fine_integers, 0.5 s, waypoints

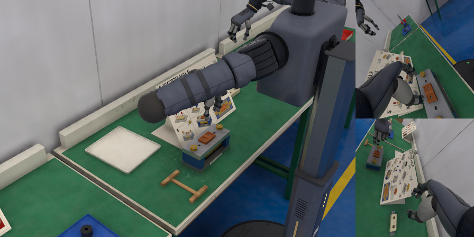R 470 -352 349, 0 1 -100, 49 87 1, 39, tips 15 20 124, 24 74 126, 6 74 125, -10 40 66, -22 39 60. L 312 82 221, 0 0 -100, -10 99 0, 60, tips 15 -9 125, 24 -84 125, 6 -84 125, -10 -40 66, -22 -39 59. Base. Camera -440 1203 1115, 53 -64 -57, -77 -64 0
46979,-35195,34915,-7929,-30372,-221,3907,1520,1990,12420,2387,7411,12559,600,7384,12515,-973,3996,6602,-2162,3885,5961,31223,8217,22117,-1606,31356,-67,5991,1499,-943,12453,2362,-8422,12521,630,-8445,12533,-952,-4007,6556,-2156,-3870,5931,0,0,0

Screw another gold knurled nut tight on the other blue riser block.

46977,-35195,34926,-7932,-30379,-208,3898,1502,1965,12420,2435,7424,12558,597,7386,12514,-977,3988,6577,-2143,3887,5971,30591,11955,23829,-4236,31177,1,5957,1505,-950,12455,2359,-8445,12498,627,-8460,12534,-954,-4014,6547,-2131,-3874,5922,0,2,-1
